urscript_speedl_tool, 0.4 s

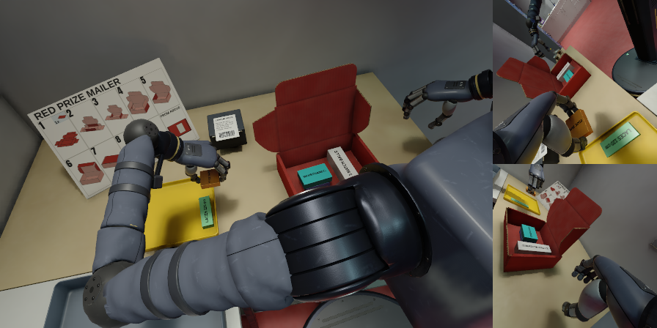R 398 592 629, -22 97 13, -83 -25 49, 52, tips 14 14 125, 21 80 126, 4 81 125, -13 81 121, -27 83 110. L -176 604 495, -3 98 17, -99 -1 -13, 45, tips 15 -16 125, 23 -76 125, 6 -76 125, -10 -42 56, -22 -41 51. Base. Camera 739, -10 75 66, 99 13 0

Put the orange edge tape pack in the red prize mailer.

speedl(in_tool([0.000, 0.000, 0.000, 0.00, 0.00, 0.00]), a=5) # right
rq_move(118) # right
set_thumb([0.000, 0.000, 0.000]) # right
set_index([0.000, 0.000, 0.000]) # right
set_middle([0.000, 0.000, 0.000]) # right
set_ring([0.000, 0.000, 0.000]) # right
set_little([0.000, 0.000, 0.000]) # right
speedl(in_tool([0.016, -0.275, 0.000, -0.02, 0.00, -0.12]), a=5) # left
rq_move(175) # left
set_thumb([0.000, 0.000, 0.000]) # left
set_index([0.000, 0.000, 0.000]) # left
set_middle([0.000, 0.000, 0.000]) # left
set_ring([0.000, 0.000, 0.000]) # left
set_little([0.000, 0.000, 0.000]) # left
set_base([0.000, 0.000, 0.000])
